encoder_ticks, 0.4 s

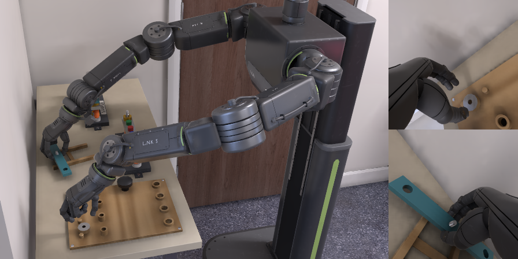R joints 81 11 -113 41 -92 32 -156, 717 -100 17, 0 0 -100, 96 26 0, 20, tips 13 24 104, 20 57 105, 5 57 105, -8 34 53, -18 33 48. L joints 93 36 -119 76 62 -42 67, 665 229 58, 0 0 -100, -100 -9 0, 38, tips 12 -14 104, 20 -64 106, 6 -65 105, -8 -33 55, -18 -33 49. Torso joints 707. Base. Camera 666 1125 856, -25 -81 -53, -96 27 4
2975,2179,761,2520,999,2410,277,20,13,24,104,20,57,105,5,57,105,-8,34,53,-18,33,48,3109,2452,690,2910,2751,1572,2806,38,12,-14,104,20,-64,106,6,-65,105,-8,-33,55,-18,-33,49,707,0,0,2048

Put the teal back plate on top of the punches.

3138,2299,675,2878,801,2480,652,6,15,48,95,18,43,101,5,44,100,-9,34,51,-17,33,45,3109,2453,690,2912,2749,1571,2808,37,12,-14,104,20,-64,106,6,-64,105,-8,-34,55,-18,-33,49,707,0,0,2048
